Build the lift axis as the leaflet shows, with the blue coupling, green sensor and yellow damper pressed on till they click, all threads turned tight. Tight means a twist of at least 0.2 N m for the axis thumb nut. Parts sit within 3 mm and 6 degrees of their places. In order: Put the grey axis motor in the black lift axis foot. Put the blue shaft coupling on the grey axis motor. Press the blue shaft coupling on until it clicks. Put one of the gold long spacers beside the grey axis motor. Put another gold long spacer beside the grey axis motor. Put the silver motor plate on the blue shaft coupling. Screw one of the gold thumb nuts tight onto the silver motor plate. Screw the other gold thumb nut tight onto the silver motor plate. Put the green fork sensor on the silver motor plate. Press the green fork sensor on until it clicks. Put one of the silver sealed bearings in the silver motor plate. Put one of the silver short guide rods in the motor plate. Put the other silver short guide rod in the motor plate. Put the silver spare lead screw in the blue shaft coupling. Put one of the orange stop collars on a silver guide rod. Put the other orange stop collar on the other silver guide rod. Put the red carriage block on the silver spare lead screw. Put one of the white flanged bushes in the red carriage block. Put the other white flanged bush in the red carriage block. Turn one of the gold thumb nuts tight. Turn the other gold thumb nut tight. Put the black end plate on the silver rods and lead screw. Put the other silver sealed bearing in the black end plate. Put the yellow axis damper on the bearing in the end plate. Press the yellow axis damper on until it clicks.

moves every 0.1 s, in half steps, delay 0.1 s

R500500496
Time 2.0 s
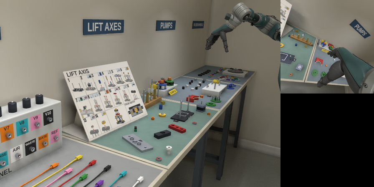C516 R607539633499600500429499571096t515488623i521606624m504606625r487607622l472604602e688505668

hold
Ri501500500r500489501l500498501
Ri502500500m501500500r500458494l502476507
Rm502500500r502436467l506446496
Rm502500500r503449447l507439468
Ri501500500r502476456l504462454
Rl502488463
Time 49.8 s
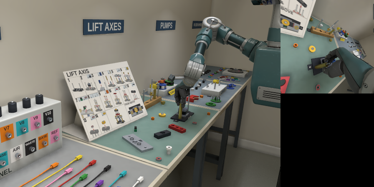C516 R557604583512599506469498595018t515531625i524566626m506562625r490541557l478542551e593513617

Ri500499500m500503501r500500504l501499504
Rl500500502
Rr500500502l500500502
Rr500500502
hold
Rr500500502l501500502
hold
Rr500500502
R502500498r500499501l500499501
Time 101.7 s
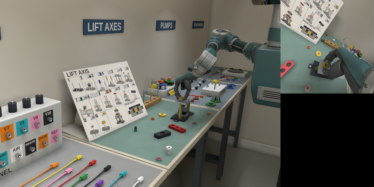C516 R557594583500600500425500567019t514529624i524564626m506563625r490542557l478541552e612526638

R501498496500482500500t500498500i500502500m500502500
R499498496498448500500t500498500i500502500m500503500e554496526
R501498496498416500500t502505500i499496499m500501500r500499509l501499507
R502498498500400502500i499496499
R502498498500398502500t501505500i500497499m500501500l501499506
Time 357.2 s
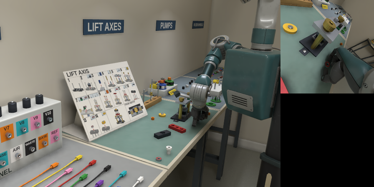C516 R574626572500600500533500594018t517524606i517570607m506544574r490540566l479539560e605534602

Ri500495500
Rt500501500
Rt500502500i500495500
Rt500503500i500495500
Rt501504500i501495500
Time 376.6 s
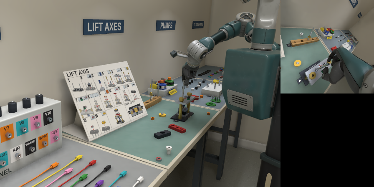C516 R561581592497600507499493600010t518528606i518565608m507543571r490541561l478539556e630505602

hold
Rl501500502
Rl500500502
Rr500500501
R499498496
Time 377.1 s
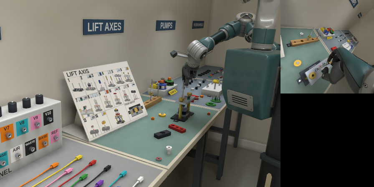C516 R561581592497600507499493600011t518529606i517565608m507544574r490540565l479539559e630505602

R499490496l500500501
R497480495500498500500
R499468496
R497462503
R485466532
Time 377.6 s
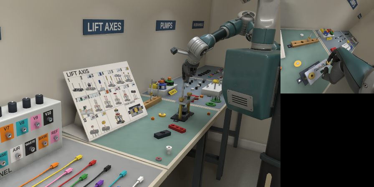C516 R561577592497600507498493600011t518529606i517565608m507544574r490540566l478539560e631503601

R471478567
R463502591
R462524598501502498500e493524512
R460536596e480528511
R459538594
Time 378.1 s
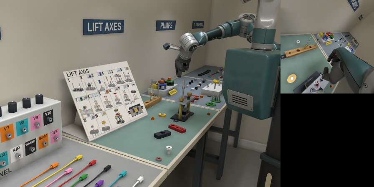C516 R553576612499600506499493600011t518529606i517565608m507544574r490540566l478539560e633506602

R462540596502500500500
R462540596
R460540596502500500500
R460538596
R459538594
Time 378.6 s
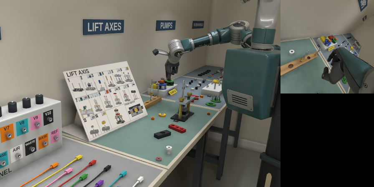C516 R543586638500600507499493600011t518529606i517566608m507544574r490540566l478539560e625515605

R461538592
R467532576
R476524553
R486512526
hold
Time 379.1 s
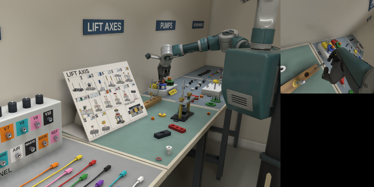C516 R536594658500600507499493600011t518529606i517566608m507544574r490540566l478539560e615526605

hold
hold
hold
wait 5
R500512498502500500500
R498526500
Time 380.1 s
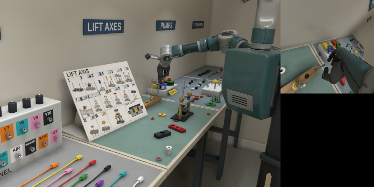C516 R535594658500600507499493600011t518529606i517566608m507544574r490540566l478539560e614527605

R498536500
R500534500
R501526498
R501514498
R500506498
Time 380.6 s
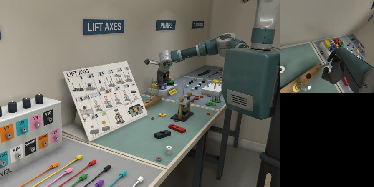C516 R535602659500600508499492600011t518529606i517566608m507544574r490540566l478539560e612531605

hold
hold
Rt500503500i500497500
Rt500505500i501495500
hold
Ri501495500
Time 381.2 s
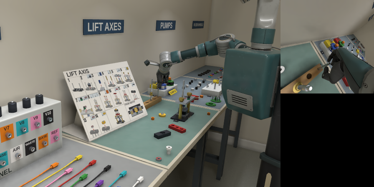C516 R535603659500600508499492600007t518531606i518563608m507544574r490540566l478539560e612531605

Ri500495500
Rt500501500i500495500
Rt500502500i500495500
Rt500503500i501495500
Rt500503500i501495500
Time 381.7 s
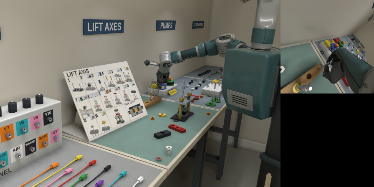C516 R535603659500600508499492600000t518535607i519555608m507544574r490540566l478539560e612531605

Rt500500499i500499499
Rt500503497i500497497m500500498r500501498l501500498
Rt501505496i501496496m500500497r500500497
Rt501505497m500500497l501500497
Rt501506498i501495498m500500497r500500497
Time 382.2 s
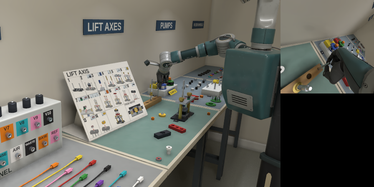C516 R535603659500600508499492600000t518535605i519554607m507544572r490540564l479539558e612531605

Rm500500497r500500497l501500497
Rm500500497
Ri501494497m500500497r500500497l500500498
Rm500500497l500500498
R499488496m500500497r499500497l500500498
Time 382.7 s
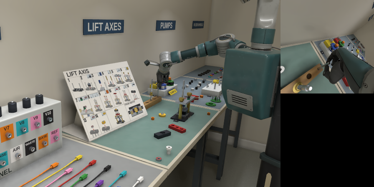C516 R535603659500600508499492600000t518536606i519554608m507544568r491540560l479539555e612531605

R501478496
R501468496t500506497m500500497r500501498l500501498
R501464498
R499460496
R502462491m500501499r499501499l500501499
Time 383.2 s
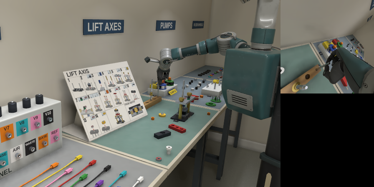C516 R535598659500600508499492600000t518536606i519553608m507544563r490540557l479540552e613529605

R519464460496496499500
R540462427493490498500e560456508
R553462407491486498500r500502499l500501500e574450507
R557462404489486498500e575456504
R555464404489486498500e572464501
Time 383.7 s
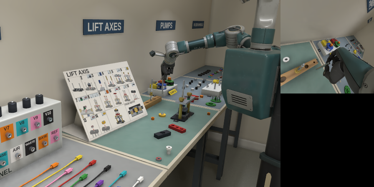C516 R542588647500600505493495600000t517536606i519553608m507545562r490542556l478541551e624519606

R553464405489486498500
R553466405489486498500
R553464407489486497500
R555466406489486497500
R554468409489486497500
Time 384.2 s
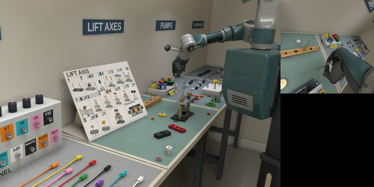C516 R556580623501600496481504598000t517536606i519553608m507545562r490543556l478542551e642511605

R545478423e543484492
R531490443495496497500e527486493
R517498467498498499500
hold
hold
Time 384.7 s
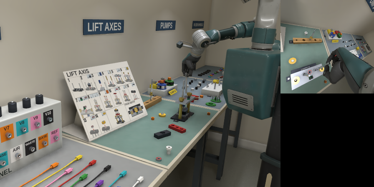C516 R566575606503600491474509596000t517536606i519553608m507545562r490543556l478542551e651508603

hold
hold
hold
Rt502506498
hold
hold
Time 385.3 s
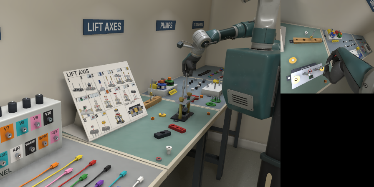C516 R566575606503600491474509596000t517536606i519553608m507545562r490543556l478542551e651508603

R500506498499500502500
R502514500497500503500
R502516501497500503500
R502512500
R499506502
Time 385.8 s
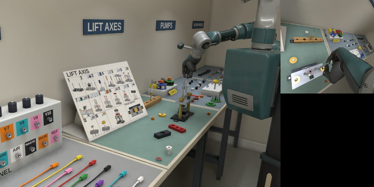C516 R566577607501599489474511596000t518536606i519554608m507545562r490543556l478542551e652509604

R497504503502500501500
R499500496509500504500
R503498485515500504500
R505498478522500505500
R505500476522500505500
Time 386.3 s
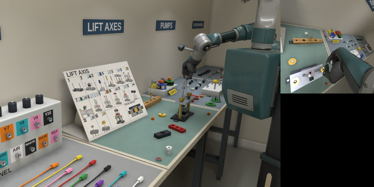C516 R566578607499600494474505596000t518536606i519554608m507545562r490543556l478542551e652510604

R504502481515500504500
R503502487509500502500
hold
hold
hold
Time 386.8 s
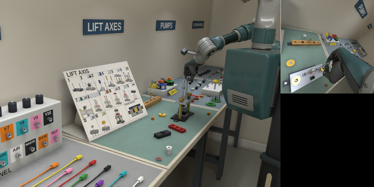C516 R567579604496600506474493596000t518536606i519554608m507545562r490543556l478542551e651509604

R500504498
R500510498500502498500
R500510498
R500506498500500500500
hold
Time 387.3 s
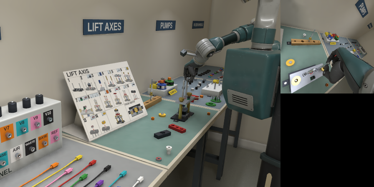C516 R567581604497600506474494596000t518536606i519554608m507545562r490543556l478542551e650509604

R501500496
hold
hold
R500502498
R500504498t501505498i501495498
Rt500502499i500498499
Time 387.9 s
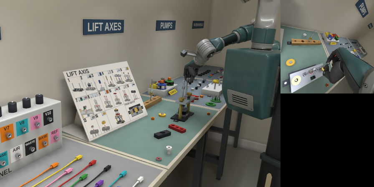C516 R567581604496600506474493596000t518536606i519554608m507545562r490543556l478542551e650510605

Rt500499500i500501500
Rt500498500
Rt500498500i500502500
Rt500497500i500502500
Rt500494501i499507499m500500502r500499501l500499501
Rt500493501i499510499m500499506r500499502l500500503
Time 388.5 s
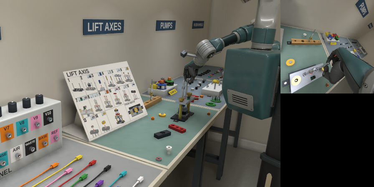C516 R567582604496600506474493596003t518533607i519556608m507545562r490543556l478542551e650510605

Rt500497500m500499508r500498506l500499504
Rt499500499m500499507r500499504l501497504
Rt499501499m499500506r500497504l501498505
Rr500498503l500500503
Rr500499503l500500503
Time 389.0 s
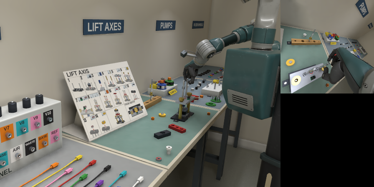C516 R567582604496600506474493596011t517528606i518566607m506543572r490540562l478539557e650510605

Rm500500501
Rr500500502
Rr500501502l501500501
R499490496
R499480496
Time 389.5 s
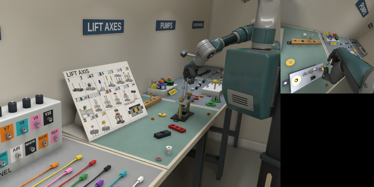C516 R567581604496600506474493596011t517528606i518566607m506543574r490540565l479539559e650510605

R499468496
R496462501
R470468520500506500500e482484494
R442484541500510500500e450488498
R425502553500512498500
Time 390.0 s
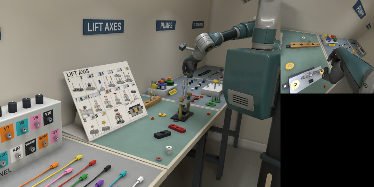C516 R564574607496600506477493597011t517528606i518566607m506543574r490540566l479539560e650507603

R422514558501512498500
R423520558502514500500
R423520558502514501500
R423520556502514501500
R423520556502512500500
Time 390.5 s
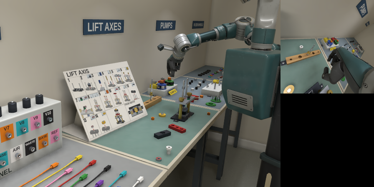C516 R544578623498600506488494599011t517528606i518566607m506543574r490540566l479539560e630509604

R423520556502512500500
R425520555502512500500
R439516546502510500500
R455512534502508501500
R477504516
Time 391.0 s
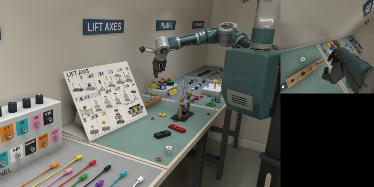C516 R526583637500600506498494600011t517528606i518566607m506543574r490540566l479539560e610518601

hold
R500498498502500500500
hold
hold
hold
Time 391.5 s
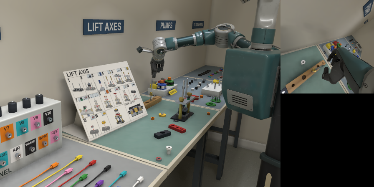C516 R524583638500600507499493600011t517528606i518566607m506543574r490540566l479539560e606519600

hold
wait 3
R500518498
R500538498
R500546500502500500500
R500538500
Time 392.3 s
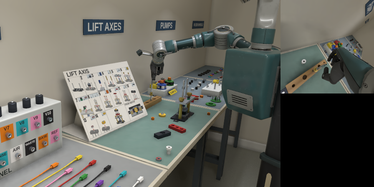C516 R524588638500600508499492600011t517528606i518566607m506543574r490540566l479539560e606521600

R500526498
R500516498
R500506498
hold
hold
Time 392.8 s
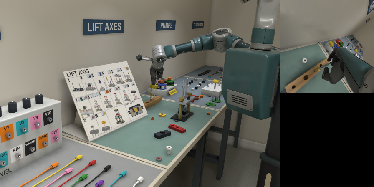C516 R524594639500600508499492600011t517528606i518566607m506543574r490540566l479539560e605525601

Rt500505500i500495500
hold
hold
Ri500495500
Rt500501500
Rt500501500i500495500
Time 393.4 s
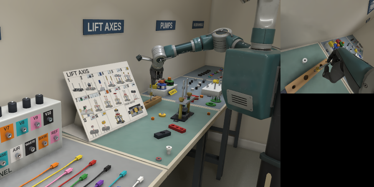C516 R524594639500600508499492600003t517534606i518560608m506543574r490540566l479539560e605525601

Rt500502500i500495500
Rt500503500i500495500
Rt500503500i500495500
Rt500499499i500499499
Rt501501498i501497498m500500499r500500499l500500499
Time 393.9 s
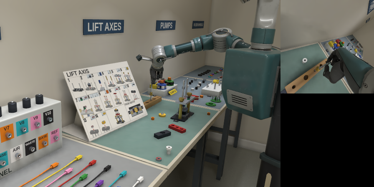C516 R524594639500600508499492600000t517536607i519555609m506543574r490540566l479539560e605525601

Rt501504497i501496497m500500497r500500497l500500497
hold
Rt501506498i501495498m500500497r500500497
Rm500500497r500500497l501501498
Rm500500497l501501498
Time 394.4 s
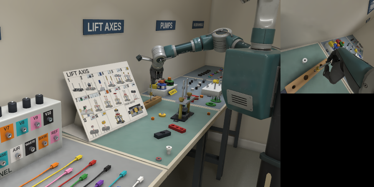C516 R524594639500600508499492600000t518536606i519554608m506543570r490540562l479539557e605525601

Rt500506498i500494497m500500497r500500497l501501498
R500494498t500506497m500500497r500500497l500500498
R501484498m500500497l500500498
R501472496i501494497m500500497r500501498l500500498
R499464496
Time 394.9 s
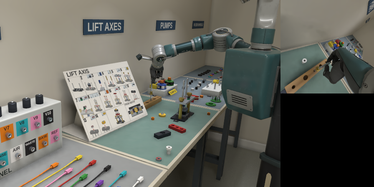C516 R524592639500600508499492600000t518536606i519553608m506544565r490540558l479540553e605524601

R499460496m500501498r499501498l500501498
R500462498
R513458486498492500500
R533450467494480499500i501494496m500501499r500502499e556460511
R553448448492470500500e582454517
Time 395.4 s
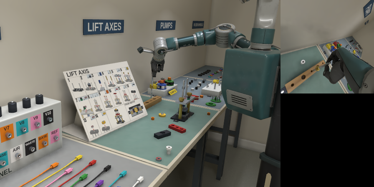C516 R527581636500600506493494600000t517536606i519553608m506545563r490541556l478541551e611516601

R565456439489466498500
R568466434489464498500
R568470432491464496500
R565474429491464496500
R564474427489464497500
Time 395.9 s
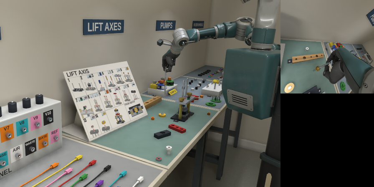C516 R542572622500600500466501594000t517536606i519553608m506545562r490543556l478541551e631510604

R565476429488466495500
R564478427490466494500e579494495
R556486433493472496500e562496493
R543494446495484497500e542498494
R527502467
